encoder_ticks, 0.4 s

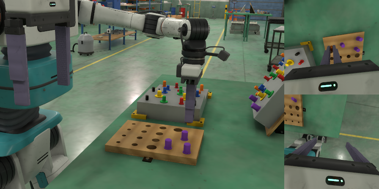R joints 118 78 -88 132 115 -108 58, 289 -310 244, 0 0 -100, 0 -100 0, 128. L joints 80 22 -81 82 -101 93 -121, 515 95 71, 0 0 -100, 0 -100 0, 11. Torso joints 390. Base. Camera 618 -824 413, -25 92 -29, 96 27 3
3391,2935,1050,3551,3358,824,2710,128,2953,2303,1129,2981,904,3111,666,11,390,0,0,2048

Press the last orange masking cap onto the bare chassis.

3391,2935,1050,3550,3357,824,2710,128,2960,2492,1161,3169,948,3150,701,10,390,0,0,2048
